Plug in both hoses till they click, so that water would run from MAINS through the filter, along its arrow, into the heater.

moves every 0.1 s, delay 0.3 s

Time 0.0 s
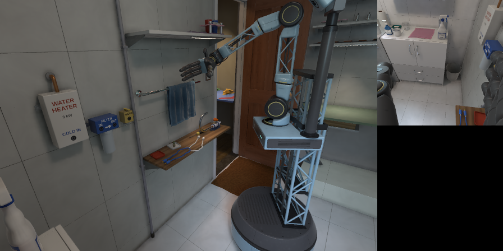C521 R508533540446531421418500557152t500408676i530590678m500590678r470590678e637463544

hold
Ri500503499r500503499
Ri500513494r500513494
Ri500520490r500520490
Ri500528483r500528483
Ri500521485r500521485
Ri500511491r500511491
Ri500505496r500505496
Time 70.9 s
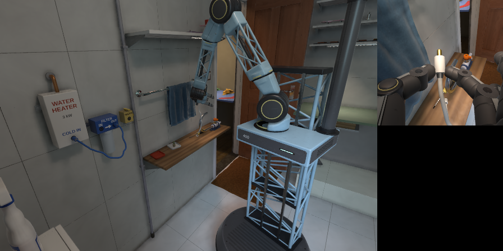C521 R515582611508533594596523484012t500481675i530595676m500516677r470601674e543459506

R475469457503497488500
R474480453502497488500
R472489449501497488500
R470496446500496487500
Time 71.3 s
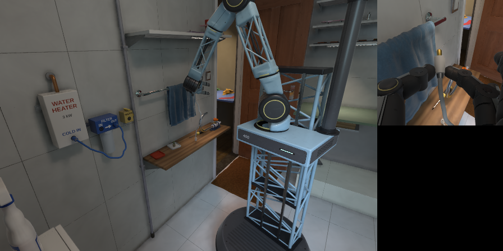C521 R506561596508526596599509489012t500481675i530595676m500516677r470598675e555451492

R468499444498495487500
R466500444497495487500e491503489
R465500444497495487500
R464501446496494486500
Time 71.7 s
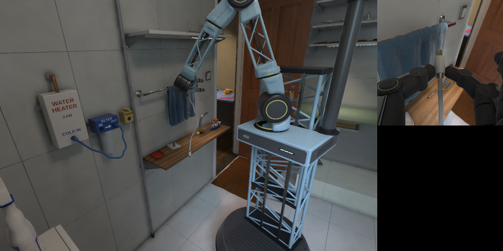C521 R494557573507524597599491495012t500481675i530595676m500516677r470598675e557449484

R462501446495493486500
R462500447494492487500
R461500449494491487500
R460501450494491487500
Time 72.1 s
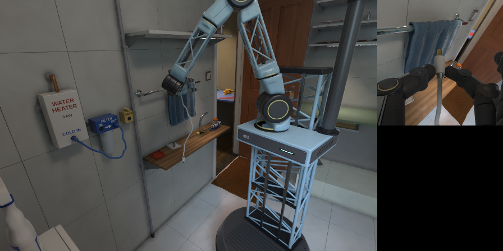C521 R479557549504528596596471504012t500481675i530595676m500516677r470598675e553450479

R459501450494490487500
R459500451494489488500
R459500451493489490500e485508494
R457502453493490491500e481510495
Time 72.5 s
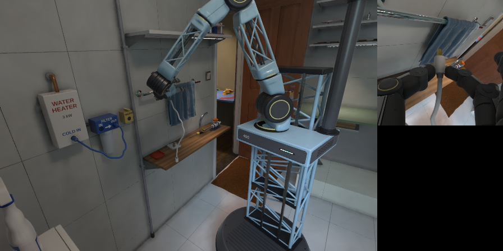C521 R460557524498537593585452521012t500481675i530595676m500516677r470598675e546453472

R455506455494491493500e476513493
R453512457495491494500
R451517459495491496500
R448521462495492498500
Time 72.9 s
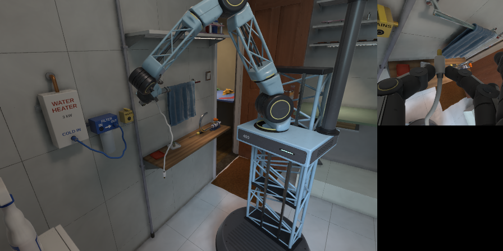C521 R444557506491545589574443536012t500481675i530595676m500516677r470598675e540456470

R446524466495493499500
R447527471495494499500
R449527476495494500500
R454527482496494501500
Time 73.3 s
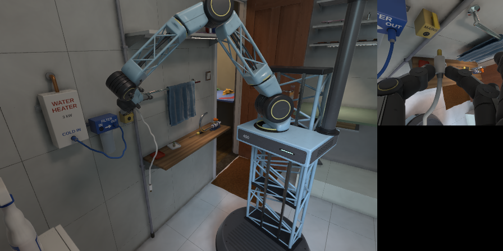C521 R423565488484552584566442548012t500481675i530595676m500516677r470598675e526465465

R461526485496494501500
R468524488496495501500
R475519491497496501500
R482514495498497501500
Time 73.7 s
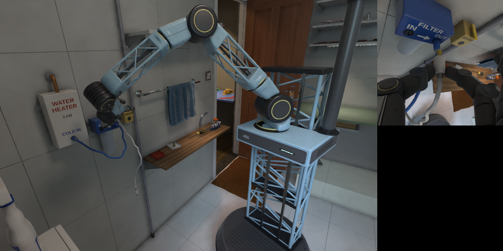C521 R402577477479557579561444557012t500481675i530595676m500516677r470598675e511479462

R488509497499498501500
R494504499
R498502500
hold
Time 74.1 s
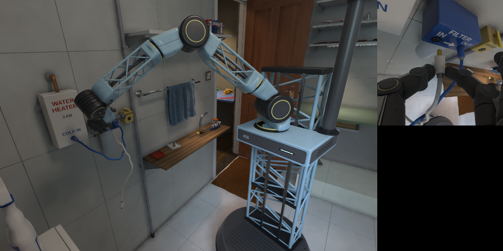C521 R391584473475560576558447562012t500481675i530595676m500516677r470598675e502488460

hold
hold
hold
hold
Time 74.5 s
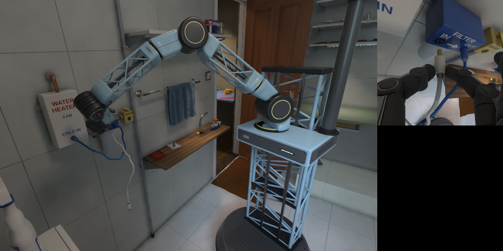C521 R391585473474560576558447562012t500481675i530595676m500516677r470598675e502488460

hold
hold
R499504505
R497508511499501499500
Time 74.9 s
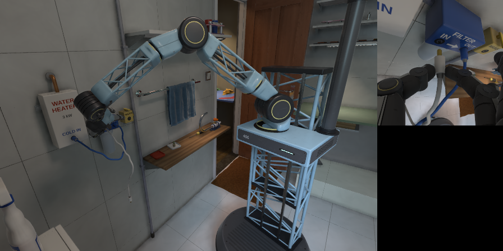C521 R391585473474560576558447562012t500481675i530595676m500516677r470598675e502488460

R495511514
R495510513499501499500
R497507509499501499500
R498504506
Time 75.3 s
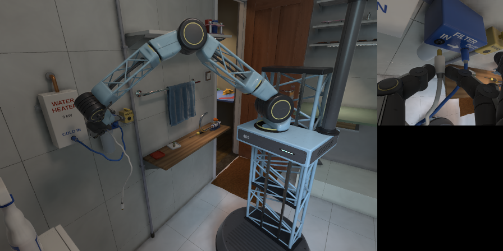C521 R390587476476561575558447562012t500481675i530595676m500516677r470598675e501489461

R499503504
hold
hold
hold
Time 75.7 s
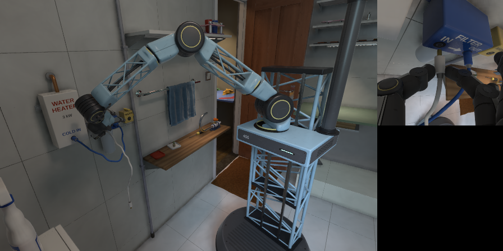C521 R388590480477562575558447562012t500481675i530595676m500516677r470598675e499492463

hold
hold
hold
hold
